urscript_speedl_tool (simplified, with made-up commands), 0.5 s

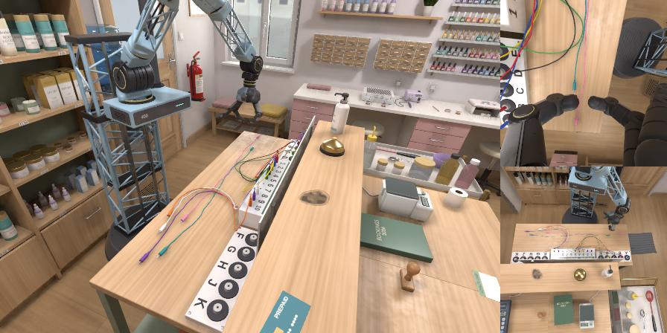R 3 511 1264, -5 99 -9, -95 -2 31, 14, tips 0 -20 158, 30 123 159, 0 17 160, -30 125 157. Camera 682, 2 52 85, 100 -4 0

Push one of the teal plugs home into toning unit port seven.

speedl(in_tool([-0.058, -0.049, 0.178, -0.06, -0.13, 0.05]), a=5)
rq_move(231)
set_thumb([0.000, 0.000, 0.000])
set_index([0.000, 0.000, 0.000])
set_middle([0.000, 0.000, 0.000])
set_ring([0.000, 0.000, 0.000])
